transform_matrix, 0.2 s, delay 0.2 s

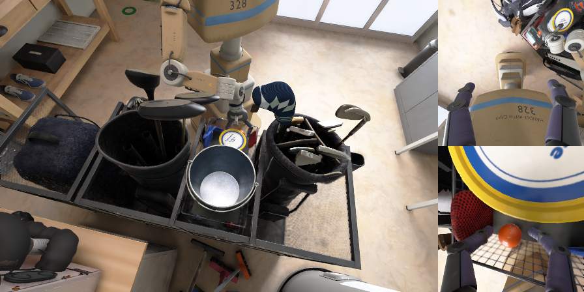R 443 -246 780, 40 -2 -92, -62 -74 -25, 61, tips 0 -39 146, 0 39 147. L 283 -11 1276, 0 0 -100, 0 -100 0, 126, tips 0 75 146, 0 -74 147. Camera 771 -607 1612, -36 26 -90, 54 84 3
right matrix: 0.674 -0.621 0.400 0.443 -0.670 -0.742 -0.023 -0.246 0.312 -0.253 -0.916 0.780; gripper: 0.061; thumb: 0.000 -0.039 0.146; index: 0.000 0.039 0.147
left matrix: 1.000 -0.001 -0.001 0.283 -0.001 -1.000 0.001 -0.011 -0.001 -0.001 -1.000 1.276; gripper: 0.126; thumb: 0.000 0.075 0.146; index: 0.000 -0.074 0.147

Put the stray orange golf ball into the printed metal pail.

right matrix: 0.700 -0.630 0.337 0.441 -0.672 -0.740 0.014 -0.239 0.240 -0.236 -0.941 0.782; gripper: 0.062
left matrix: 1.000 -0.001 0.000 0.284 -0.001 -1.000 0.000 -0.010 0.000 0.000 -1.000 1.276
